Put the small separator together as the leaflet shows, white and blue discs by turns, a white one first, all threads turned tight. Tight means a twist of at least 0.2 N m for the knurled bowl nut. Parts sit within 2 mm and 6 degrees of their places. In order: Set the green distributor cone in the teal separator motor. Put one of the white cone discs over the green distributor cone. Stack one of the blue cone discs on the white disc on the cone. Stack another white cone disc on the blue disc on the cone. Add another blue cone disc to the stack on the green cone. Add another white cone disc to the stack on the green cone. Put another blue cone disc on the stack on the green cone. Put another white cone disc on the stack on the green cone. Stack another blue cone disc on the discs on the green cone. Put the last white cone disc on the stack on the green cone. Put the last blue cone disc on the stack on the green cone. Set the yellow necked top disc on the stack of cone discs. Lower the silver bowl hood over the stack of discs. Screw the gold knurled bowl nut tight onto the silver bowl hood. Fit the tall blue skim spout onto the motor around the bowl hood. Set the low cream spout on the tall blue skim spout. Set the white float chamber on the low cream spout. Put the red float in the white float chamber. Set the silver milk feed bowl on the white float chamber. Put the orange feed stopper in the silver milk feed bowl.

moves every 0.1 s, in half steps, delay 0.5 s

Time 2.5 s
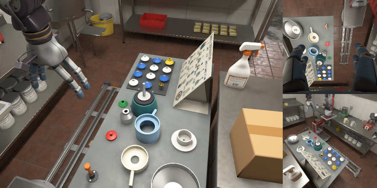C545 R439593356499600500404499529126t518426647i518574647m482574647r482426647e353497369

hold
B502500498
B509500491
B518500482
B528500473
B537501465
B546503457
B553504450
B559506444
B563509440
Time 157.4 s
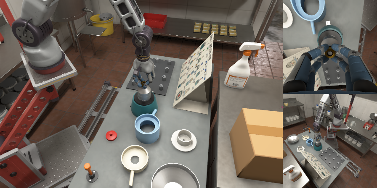C545 R500661431500600501407500538006t518489648i518511647m482510647r482490647e449520441

R500500500499508498500
R500500500500550500500
R500500500500594500500
R500500500500618500500
R500500500500624500500
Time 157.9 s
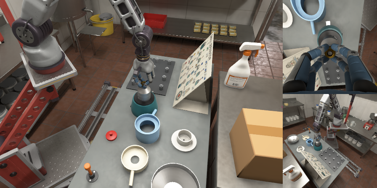C545 R500661431500600501407500538002t519493646i518510647m482509647r482491647e449520441

R502500499500624500500t499504498
R502500499500624500500
R502500499500626500500
R502500499500626500500
R500500500502624499500
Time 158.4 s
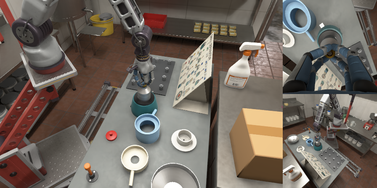C545 R500661431500600500451500587000t520500642i518510647m482507647r482490647e449520441

R499500498502624499500
R499500498502624499500m500486492
R500500500501626502500
R498500501503626501500
R498500501502624499500
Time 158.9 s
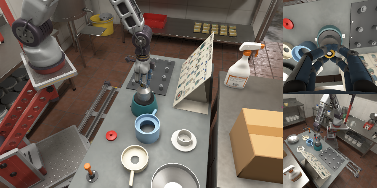C545 R500661431500600500558500582000t520499643i518510647m482504645r482490647e449520441

R498500501500624500500
R499500503500624500500
R499500503502626499500
R501500502502626499500
R501500502500624500500
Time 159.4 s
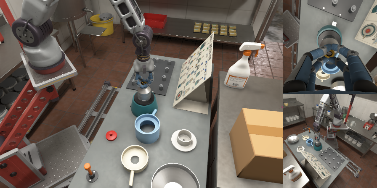C545 R500661431500600500599500483000t520499643i518510647m482503644r482491647e449520441

R501500504500624500500
R501500504499624498500
R503500501499626498500
R503500501500626500500
R503500501502624499500
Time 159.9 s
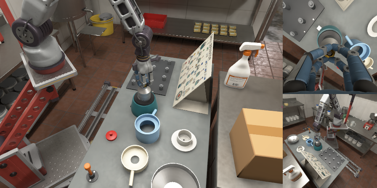C545 R500661431500600500527500404000t520500643i518510647m482501644r482491647e449520441

R503500501501624497500
R503498501499618498500
R504498500500576500500m500489494
hold
hold
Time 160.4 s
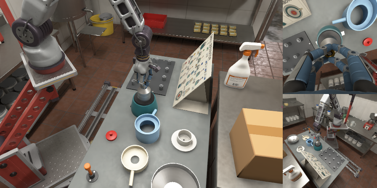C545 R500661431499600500425500434000t520500643i518511647m482500643r482492647e449520441

R502498499500500500500
hold
hold
R504498499500496500500
R504498499500494500500t499499500i500485493m500496497r500513493
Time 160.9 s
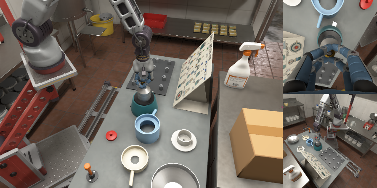C545 R500661431500600500400500494000t520500643i518511647m482500643r482492647e449520441

R504498499499490498500t499490502i500497497m500508501r500501497
R504498499499480498500t499483504i500506499m500517503r500492500
R504500499500442500500t499483504i500507499m500517503r500490500
R502500499500402500500t498486503i500508500m500516503r500490501
R500502500500380500500t499495501i500504501m500511503r500496501
R498500501500376500500t499500500i500501501m500503501r500499500
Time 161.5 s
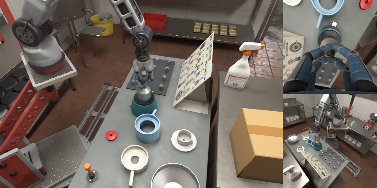C545 R500661431499600500400499492000t520500643i518511647m482500643r482491647e449520441

R500500500498378501500t500502500m500498500
R500500500498378501500i500499500
R500500500500376500500
R500500500500376500500
R500500500500378500500
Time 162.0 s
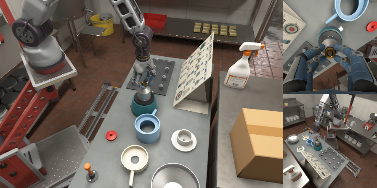C545 R500661431500600500430500428022t518480647i518518646m482521647r482482647e449520441

R500500500500378500500m500499500
R499500498500378500500
R500500500498378501500
R500500500498376501500
R500500500500376500500
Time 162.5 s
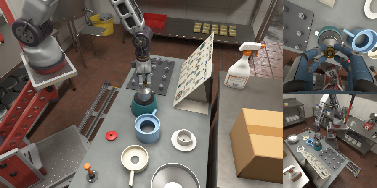C545 R500661431500600500533500406020t518482647i518518647m482518647r482482646e449520441

R500500500500378500500
R500500500498378501500
R500500500498378501500
R500500500500378500500
R500500500500376500500
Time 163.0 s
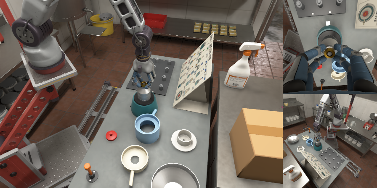C545 R500661431500600500599500488020t518482647i518518647m482518647r482482646e449520441

R500500500498376501500
R500500500498378501500
R500500500498378501500
R500500500500378500500
R501500502500376500500
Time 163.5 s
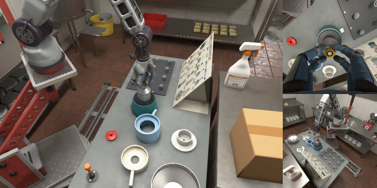C545 R500661431500600500555500583020t518482647i518518647m482518647r482482646e449520441

R500500500498376501500
R500500500498386501500
R500500500500428500500
R500500500500472500500
hold
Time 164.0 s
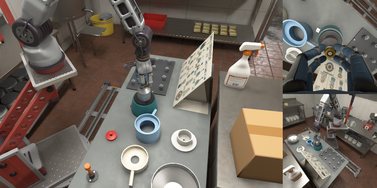C545 R500661431500600500450500587020t518482647i518518647m482518647r482482646e449520441

hold
Rt500503500i500498500m500498500r500501500
Rt500506500i500495500m500494500r500504500
Ri500495500
Rt500506500i500494500m500494500r500504500
